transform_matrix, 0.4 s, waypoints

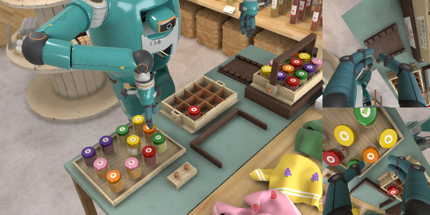R 394 -289 904, -3 4 -100, -75 66 5, 53, tips 0 -35 145, 12 35 147, -12 35 147. L 340 296 962, -1 0 -100, 87 -50 -1, 12, tips 0 15 146, 12 -14 147, -12 -14 146. Base. Camera 1131 -807 1711, -60 46 -65, 66 74 -8
right matrix: -0.662 -0.749 -0.028 0.394 -0.749 0.661 0.038 -0.289 -0.010 0.046 -0.999 0.904; gripper: 0.053; thumb: 0.000 -0.035 0.145; index: 0.012 0.035 0.147; middle: -0.012 0.035 0.147
left matrix: 0.499 0.866 -0.010 0.340 0.866 -0.499 -0.001 0.296 -0.006 -0.008 -1.000 0.962; gripper: 0.012; thumb: 0.000 0.015 0.146; index: 0.012 -0.014 0.147; middle: -0.012 -0.014 0.146
base: 0.000 0.000 0.000

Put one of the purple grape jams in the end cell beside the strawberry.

right matrix: -0.704 -0.710 -0.020 0.337 -0.710 0.704 0.029 -0.446 -0.007 0.035 -0.999 0.904; gripper: 0.054; thumb: 0.000 -0.036 0.145; middle: -0.012 0.036 0.147
left matrix: 0.499 0.866 -0.010 0.340 0.866 -0.499 0.000 0.296 -0.005 -0.009 -1.000 0.961; gripper: 0.011; index: 0.012 -0.013 0.147; middle: -0.012 -0.013 0.146
